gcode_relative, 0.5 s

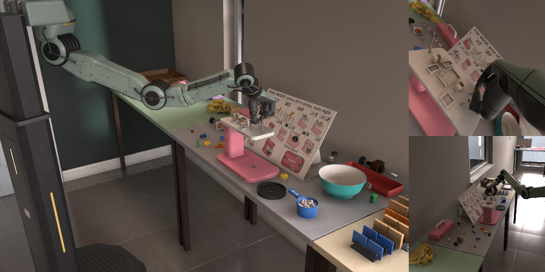R 578 -583 1016, 5 -2 -100, 100 4 5, 4, tips 23 39 128, 25 70 130, 8 54 76, -14 51 67. Base. Camera -580 -1388 1549, 66 64 -39, 69 -73 -3

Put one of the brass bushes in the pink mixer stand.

G91 G1 X0.4 Y0.2 Z-12.8 A0.0 B0.0 C0.0 S0.0
